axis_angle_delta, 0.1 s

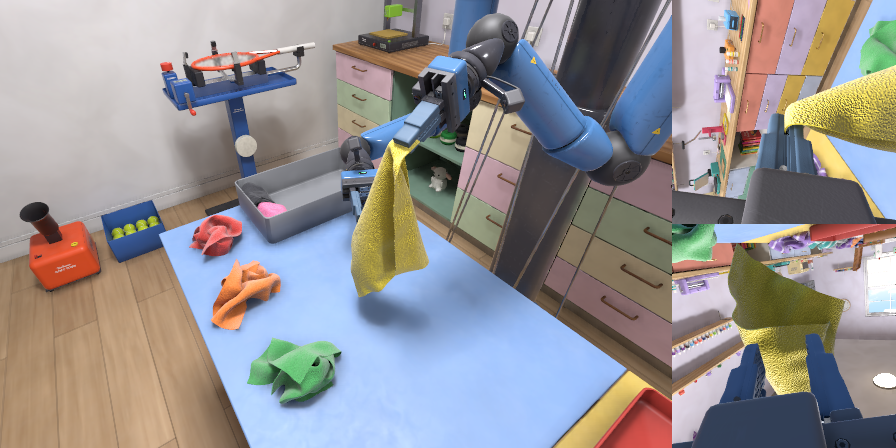R 467 -67 157, 47 87 -14, -88 47 -1, 35. L 500 50 375, 89 16 -44, -43 -8 -90, 2. Base. Camera 850 402 607, -42 -66 -62, -83 56 -3

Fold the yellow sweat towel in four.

right position: 0.0 0.0 0.0
left position: 0.0 0.0 0.0; rotation: 0.20 -0.98 -0.03 0.1; gripper: 0.0
base: 0.0 0.0 0.0
